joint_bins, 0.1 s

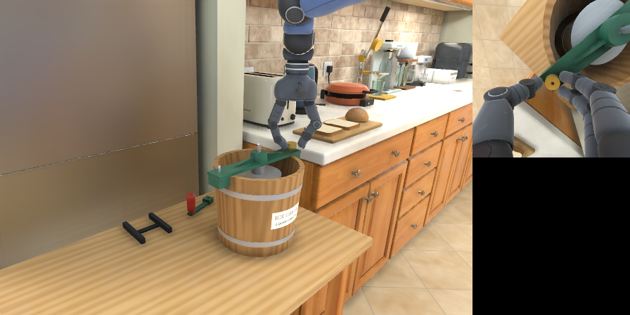R joints 3 132 -27 96 -63 39 74, 473 -854 245, -1 0 -100, 94 34 -1, 28, tips 0 -26 177, 15 24 178, -15 24 179. Torso joints 492. Base. Camera 290 38 513, 34 -88 -34, -93 -37 2

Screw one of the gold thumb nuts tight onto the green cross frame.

125 132 124 129 137 132 92 46 128 128 128 128 128 128 128 128 128 128 128 128 128
